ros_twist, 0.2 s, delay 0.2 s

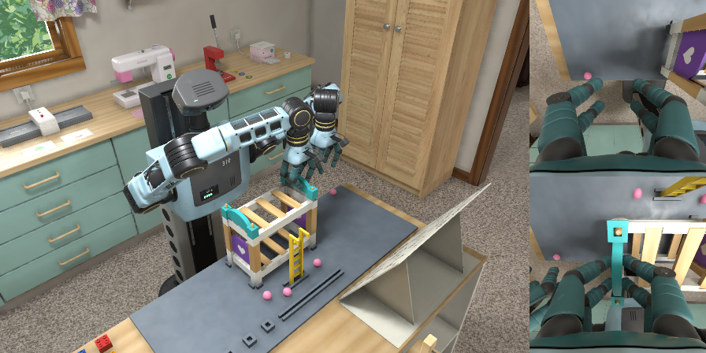R 385 107 232, -1 5 -100, 1 -100 -5, 6, tips 19 -11 130, 19 12 130, -19 11 131, -19 -11 131. L 346 259 200, 0 0 -100, -3 -100 0, 38, tips 19 27 131, 19 -27 131, -19 -27 131, -19 27 131. Base. Camera 1069 -591 923, -63 53 -57, 66 75 -4

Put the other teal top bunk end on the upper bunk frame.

right_twist: {linear: {x: 0.000, y: 0.000, z: -0.003}, angular: {x: 0.00, y: 0.00, z: 0.00}}
right_gripper: {position: 0.000}
right_thumb: {thumb_x: 0.000, thumb_y: 0.000, thumb_z: 0.000}
right_index: {index_x: 0.000, index_y: 0.000, index_z: 0.000}
right_middle: {middle_x: 0.000, middle_y: 0.000, middle_z: 0.000}
right_ring: {ring_x: 0.000, ring_y: 0.000, ring_z: 0.000}
left_twist: {linear: {x: 0.000, y: 0.000, z: 0.000}, angular: {x: 0.00, y: 0.00, z: 0.00}}
left_gripper: {position: 0.038}
left_thumb: {thumb_x: 0.000, thumb_y: 0.000, thumb_z: 0.000}
left_index: {index_x: 0.000, index_y: 0.000, index_z: 0.000}
left_middle: {middle_x: 0.000, middle_y: 0.000, middle_z: 0.000}
left_ring: {ring_x: 0.000, ring_y: 0.000, ring_z: 0.000}
cmd_vel: {linear: {x: 0.000, y: 0.000}, angular: {z: 0.00}}
